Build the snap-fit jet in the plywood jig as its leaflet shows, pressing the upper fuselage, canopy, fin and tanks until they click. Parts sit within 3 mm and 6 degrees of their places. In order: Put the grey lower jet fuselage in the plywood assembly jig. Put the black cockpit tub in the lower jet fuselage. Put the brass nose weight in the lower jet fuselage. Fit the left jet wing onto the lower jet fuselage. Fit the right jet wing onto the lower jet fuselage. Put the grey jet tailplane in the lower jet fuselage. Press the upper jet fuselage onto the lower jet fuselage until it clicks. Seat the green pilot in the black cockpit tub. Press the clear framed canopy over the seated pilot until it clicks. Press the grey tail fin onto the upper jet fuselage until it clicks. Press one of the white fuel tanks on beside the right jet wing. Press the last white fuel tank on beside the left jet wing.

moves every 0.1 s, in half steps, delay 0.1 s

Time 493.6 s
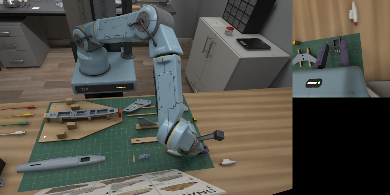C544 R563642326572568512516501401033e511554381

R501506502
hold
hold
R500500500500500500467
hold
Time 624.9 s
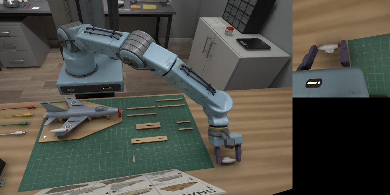C544 R572642316507573432400501491065e499571376

R452482549503566501500e525500532
R450492556501572502500
R449496556501570502500
R451502557503570501500
R454508552503566501500
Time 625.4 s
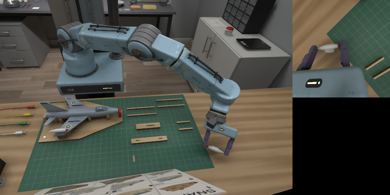C544 R559638331464574443415500553065e506570385

R465520542503552501500
R475526533500538500500
R487524519500520500500
R495516506
R498508501
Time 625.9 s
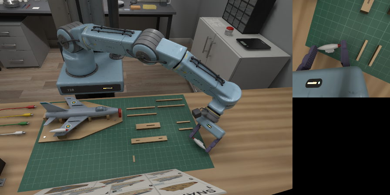C544 R552643340447574460438499579065e508575387

hold
hold
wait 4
R500504500
R500508500
R500510500
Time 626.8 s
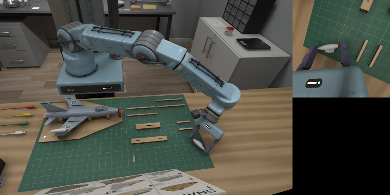C544 R552644340447575460438498579065e508576387

R500510500
R500508500
R500506500
R500504500
R500504500
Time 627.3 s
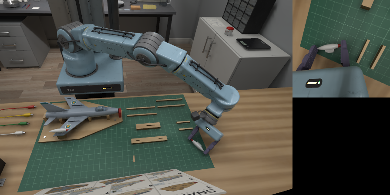C544 R552646340447575460438498579065e508577387

hold
hold
R500502500500500500510
hold
hold
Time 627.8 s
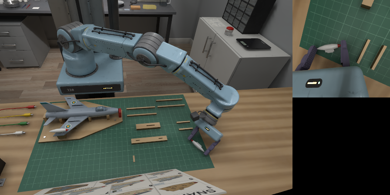C544 R552647340447574460439499579071e509577387

hold
hold
R498500501
R499500503
hold
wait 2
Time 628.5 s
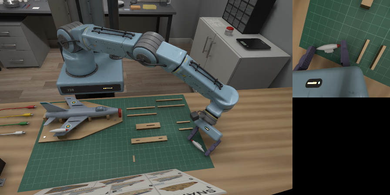C544 R552647340447575460439499579072e508577387

R500490500
R500480500504500499500
R500474500512502486500
R498476501523502472500e453444450
R500478500531502459500e425436429
R503486503539502450500
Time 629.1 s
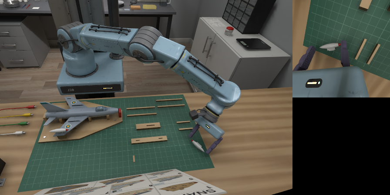C544 R552642340454583467439498579072e503569382

R504490505542502447500
R504490505543502444500
R504492505543502444500
R504494505540502448500
R504502505531502459500
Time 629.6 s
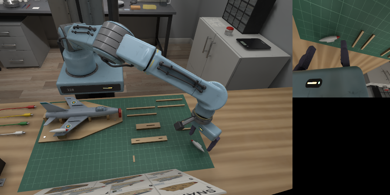C544 R553638342500600502439498579072e479561361

R503510503524502469500e441538454
R503514501515500483500
R500514500
hold
R500504500
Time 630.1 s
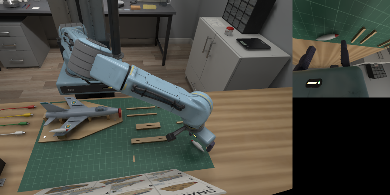C544 R553640342523595519439499579072e466567351

hold
hold
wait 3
R500506500499500498500
R502514499
R501524497
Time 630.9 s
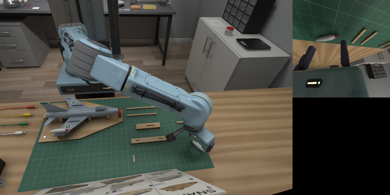C544 R553642342523595519439499579072e466568351

R501528497498500501500
R500522500
R501510502
hold
R500502500499500498495
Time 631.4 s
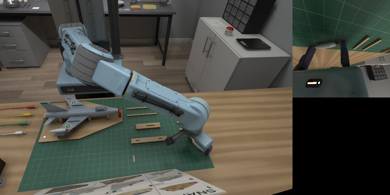C544 R554646342523596518439500579072e467571351

R501500497
R503500497500500500500
hold
R500500500
hold
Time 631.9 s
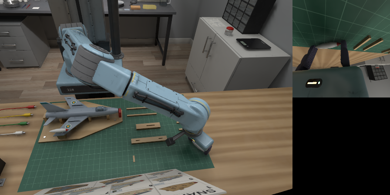C544 R554647342524595518439500579067e467571351

R500500500500500500460
R500500500500500500460
R500500500500500500460
hold
hold
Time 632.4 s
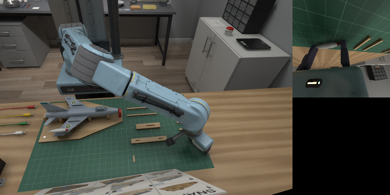C544 R554647342524595518439500579065e467571351

hold
hold
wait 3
R500488500
R496476499497498499500
R482468497482490497500
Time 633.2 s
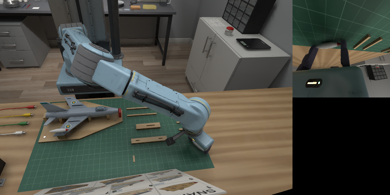C544 R554645342524595518439500579065e467570351

R467470496463480495500
R456474495449472497500e467416517
R450480495443466499500
R446486496440462504500
R442486497440464510500
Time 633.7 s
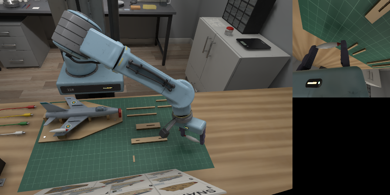C544 R543638340526595484423530556065e460552354

R442488497440466517500e517424560
R442490497442466522500e524442555
R442494497444468528500
R442494497445470532500
R442498497446472536500
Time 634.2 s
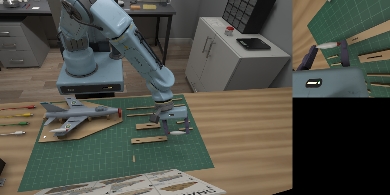C544 R527636339520580443405531510065e464533369

R446502496451476538500
R456512499462482533500
R466522500474490525500
R481524500486496515500
R494518500494498506500
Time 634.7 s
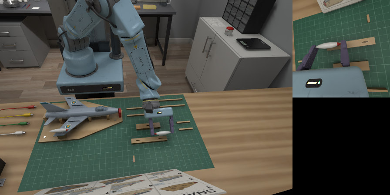C544 R515639339512561421401502486065e476532378

R498510501
hold
hold
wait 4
R500502500
R501504497
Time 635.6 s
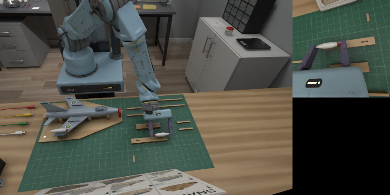C544 R515641339512559420401500486065e478535378

R501508497
R500508500
R500506500
R500504500
R500506500
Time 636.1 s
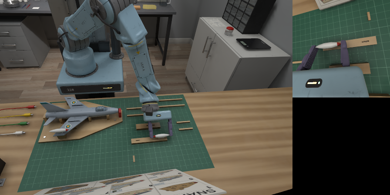C544 R515643339512559420401500486065e479536377

R500506500
R500506500
hold
hold
R500502500
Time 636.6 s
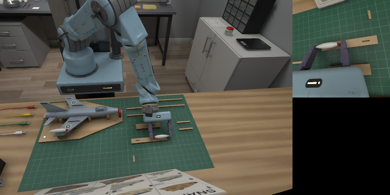C544 R515644339512559420401501486065e480537377

hold
hold
R500502500501500502510
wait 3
R500500500
R497500499
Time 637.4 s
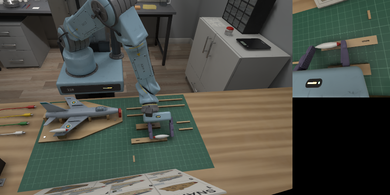C544 R515644339511559420401500486072e480537377

R496500499
hold
hold
hold
R500492500
R500484500
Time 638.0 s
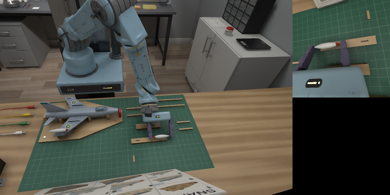C544 R514644339511560420401500486072e480537376

R500476500
R500470500
R500466500
R499468498
R499478498
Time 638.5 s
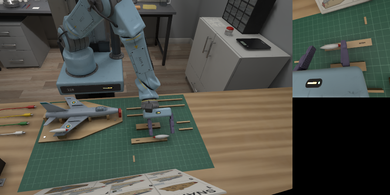C544 R514637339511560420401500486072e477532379

R500488500
R500494500
hold
hold
hold
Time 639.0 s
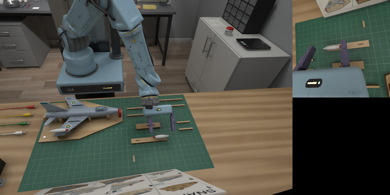C544 R514634339511560421401500486072e475529381

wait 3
B500496500
B500486500
B500471500
B500457500
B500448501
B500445501
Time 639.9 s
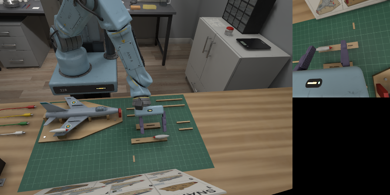C544 R503634337511560420401500486072e464529379

B500448500
B500455500
B500467500
B500482501
hold
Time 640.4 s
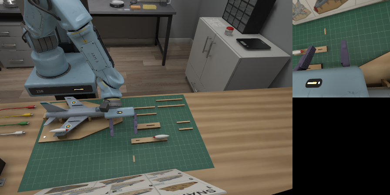C544 R477634334512560421401500486072e437529376

hold
hold
hold
hold
R502490499
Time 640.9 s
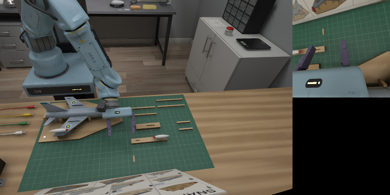C544 R477634334512560421401500485072e438529376

R508478499501496502500
R525474500506480506500
R544476501512462511467
R559482502513446515500
R568490504514438517500
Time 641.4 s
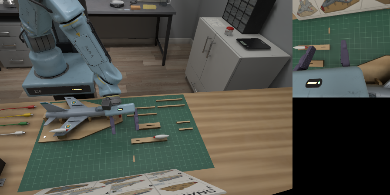C544 R483629334520564426404496471072e434525377

R570498503514434517500
R570500503513432515500
R571502505512430513500
R569504506512432511500
R567508506511430507500
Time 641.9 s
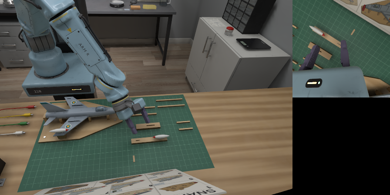C544 R501628335547576455439491421053e430525375

R564510505510430505500
R560514504511432501500e516548465
R559516507512436498500e519558460
R545524505510452497500
R530532503507466496500
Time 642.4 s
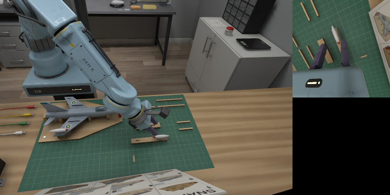C544 R519630336560580497498498400039e434535367

R516528503503482497500
R506518500
hold
hold
hold
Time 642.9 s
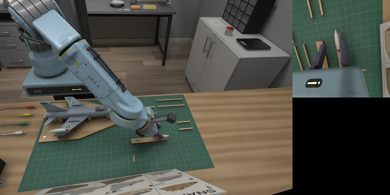C544 R523636337561579509514501401039e436544362

hold
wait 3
R503508503500500500487
R508516506
R511526509
R511530509
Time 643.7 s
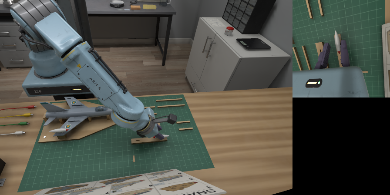C544 R524638337561579509513500401026e437545361

R507524508
R503514503
R499506503
hold
hold
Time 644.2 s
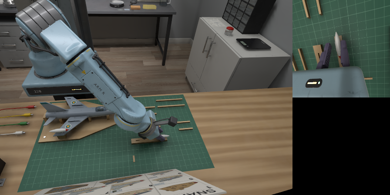C544 R525643339561579509514501401026e439549360

R501500502500500500474
hold
hold
hold
hold
hold
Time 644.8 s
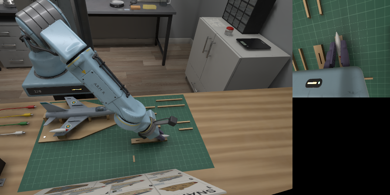C544 R525643339561579509514501401013e439548360

hold
hold
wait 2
R500488500
R498474501500502500500
R489454504500512500500
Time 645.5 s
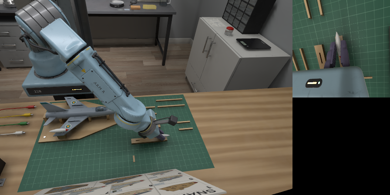C544 R525641339561579509513501401012e438548361

R477442507500526500500
R460448513500544500500
R447462517500560500500
R436474522501566502500
R432482524499564503500
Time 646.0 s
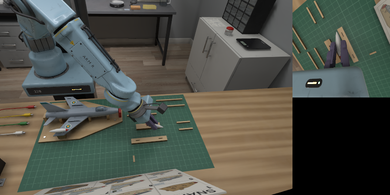C544 R515629342560579486476501403012e432532368

R430486524498566501500e476458529
R428486525500566500500
R427488527500564500500
R423490529498564501500
R420492532499566503500
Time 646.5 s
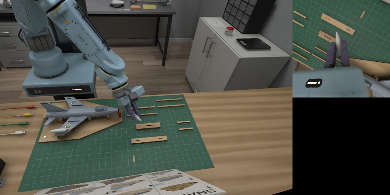C544 R495625349541579454424501434012e426520377

R422492533501564502500
R420494534500566500500
R420494532500564500500
R420496532501564502500
R420496534501564502500
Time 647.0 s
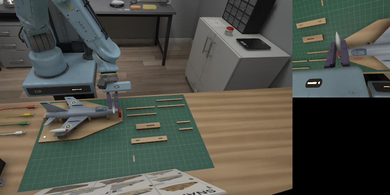C544 R473623359507579439401500489012e427513388

R421496535500564500500
R422498537500564500500
R424500537501566502500
R422502537501566502500
R424502539500566500500
